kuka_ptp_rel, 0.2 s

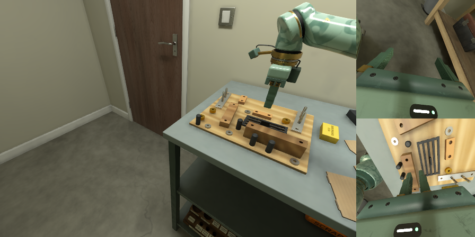R joints 135 52 -111 73 -116 121 -63, 587 -408 990, -1 -1 -100, 65 -76 0, 18. L joints -1 26 -47 36 78 -78 46, -113 357 383, -86 -8 -51, -27 91 31, 110. Torso joints 184. Base. Head -14 34. Camera 225 -22 1233, 80 -20 -56, -25 -97 0

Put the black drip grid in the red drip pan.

R: PTP_REL {A1 -1.26, A2 -2.20, A3 -0.81, A4 -6.85, A5 0.39, A6 -0.57, A7 -4.78}
